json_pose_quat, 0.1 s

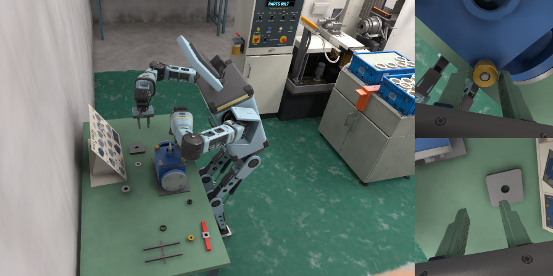R 504 -47 211, 0 0 -100, 100 -1 0, 38. L 328 104 179, 1 -1 -100, 55 -83 1, 38. Base. Camera 649 1460 1357, -26 -73 -63, -96 28 8
{"right": {"position": [0.504, -0.047, 0.211], "rotation": [0.003, -0.710, -0.704, 0.000], "gripper": 0.038}, "left": {"position": [0.328, 0.104, 0.179], "rotation": [0.003, 0.958, 0.288, 0.003], "gripper": 0.038}, "base": [0.000, 0.000, 0.000]}

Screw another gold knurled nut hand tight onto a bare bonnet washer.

{"right": {"position": [0.504, -0.047, 0.212]}, "left": {"position": [0.329, 0.104, 0.179], "rotation": [0.002, 0.870, 0.492, 0.001]}}
